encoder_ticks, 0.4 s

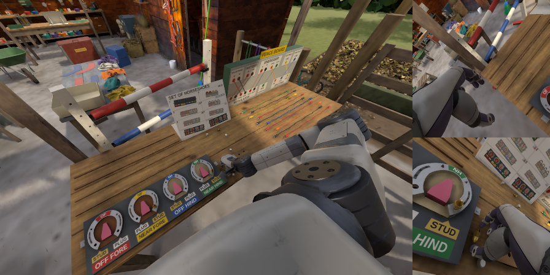R joints 39 75 -96 119 -5 -49 101, 371 -342 879, 1 -1 -100, 99 -13 1, 27, tips 15 18 124, 15 76 125, 6 44 74, -10 40 66, -21 39 60. L joints 71 81 -64 106 87 -60 4, 530 400 1196, 0 0 -100, -94 34 0, 67, tips 15 -6 124, 24 -87 126, 6 -88 125, -10 -41 66, -22 -39 60. Torso joints 864. Base. Camera 115 -44 1574, 55 -37 -75, -55 -83 0
2492,2905,956,3404,1990,1493,3195,27,15,18,124,15,76,125,6,44,74,-10,40,66,-21,39,60,2851,2974,1321,3251,3034,1362,2092,67,15,-6,124,24,-87,126,6,-88,125,-10,-41,66,-22,-39,60,864,0,0,2048

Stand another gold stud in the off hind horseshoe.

2484,2893,956,3387,1980,1498,3204,27,15,18,124,15,76,124,6,44,74,-11,40,66,-21,39,60,2851,2972,1321,3250,3033,1361,2093,67,15,-6,124,24,-87,125,6,-88,125,-10,-41,66,-21,-39,59,864,0,0,2048
